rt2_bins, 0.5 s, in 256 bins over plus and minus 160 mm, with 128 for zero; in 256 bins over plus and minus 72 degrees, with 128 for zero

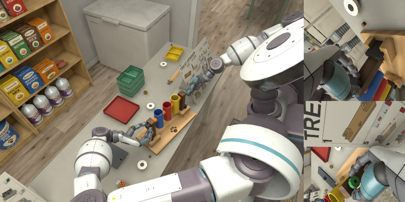R 459 -258 985, 20 98 0, 34 -7 -94, 14, tips 8 34 154, 37 83 155, 9 54 89. L 528 76 982, -20 -98 0, 85 -18 49, 18, tips 21 -36 153, 33 -74 154, 9 -76 154. Base. Camera 138 541 1907, 38 -53 -76, -84 -53 -6

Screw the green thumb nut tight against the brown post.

0 128 128 128 128 128 128 254 138 137 128 123 118 126 128 128 128 128 128 128 128 128 128 248 128 128 128 128 128 128 128 128 128 128 128 128
